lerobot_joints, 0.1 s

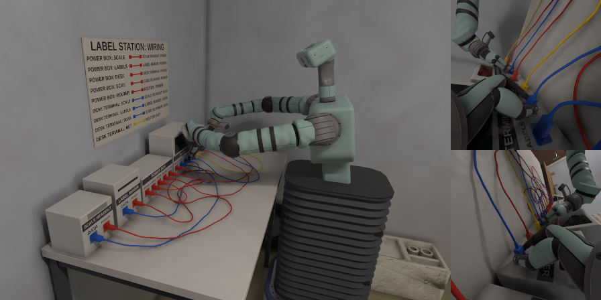R joints 81 50 -72 63 138 -59 -73, 654 -155 51, 37 6 -93, -12 99 1, 6, tips 17 27 104, 14 53 106, 5 37 53. L joints 81 33 -61 60 115 -60 -53, 654 30 51, 36 -4 -93, 8 100 -1, 5, tips 17 -28 104, 14 -54 106, 6 -37 53. Torso joints 190. Base. Camera 125 1266 574, 26 -90 -34, -96 -29 4
{"right_j1.pos": 81.3, "right_j2.pos": 49.7, "right_j3.pos": -72.3, "right_j4.pos": 63.5, "right_j5.pos": 137.6, "right_j6.pos": -59.1, "right_j7.pos": -73.3, "right_grip.pos": 7, "right_thumb_x.pos": 17.5, "right_thumb_y.pos": 26.9, "right_thumb_z.pos": 103.8, "right_index_x.pos": 13.7, "right_index_y.pos": 52.8, "right_index_z.pos": 105.6, "right_middle_x.pos": 5.1, "right_middle_y.pos": 37.4, "right_middle_z.pos": 52.8, "left_j1.pos": 80.5, "left_j2.pos": 32.8, "left_j3.pos": -61.1, "left_j4.pos": 60.1, "left_j5.pos": 114.5, "left_j6.pos": -60.4, "left_j7.pos": -52.9, "left_grip.pos": 6, "left_thumb_x.pos": 16.8, "left_thumb_y.pos": -28.2, "left_thumb_z.pos": 104.0, "left_index_x.pos": 13.6, "left_index_y.pos": -54.1, "left_index_z.pos": 105.8, "left_middle_x.pos": 5.7, "left_middle_y.pos": -37.2, "left_middle_z.pos": 53.1, "t1.pos": 189.8, "forward.pos": 0.0, "left.pos": 0.0, "turn_left.pos": 0.0}

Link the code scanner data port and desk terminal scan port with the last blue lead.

{"right_j1.pos": 82.0, "right_j2.pos": 50.9, "right_j3.pos": -73.2, "right_j4.pos": 65.6, "right_j5.pos": 137.6, "right_j6.pos": -58.2, "right_j7.pos": -72.4, "right_grip.pos": 9, "right_thumb_x.pos": 17.4, "right_thumb_y.pos": 25.5, "right_thumb_z.pos": 103.8, "right_index_x.pos": 13.2, "right_index_y.pos": 54.6, "right_index_z.pos": 105.5, "right_middle_x.pos": 5.1, "right_middle_y.pos": 37.4, "right_middle_z.pos": 52.7, "left_j1.pos": 80.7, "left_j2.pos": 34.0, "left_j3.pos": -61.4, "left_j4.pos": 62.3, "left_j5.pos": 114.0, "left_j6.pos": -60.2, "left_j7.pos": -51.2, "left_grip.pos": 8, "left_thumb_x.pos": 16.8, "left_thumb_y.pos": -26.7, "left_thumb_z.pos": 104.0, "left_index_x.pos": 13.1, "left_index_y.pos": -56.0, "left_index_z.pos": 105.8, "left_middle_x.pos": 5.7, "left_middle_y.pos": -37.3, "left_middle_z.pos": 53.0, "t1.pos": 189.7, "forward.pos": 0.3, "left.pos": 0.0, "turn_left.pos": 0.0}
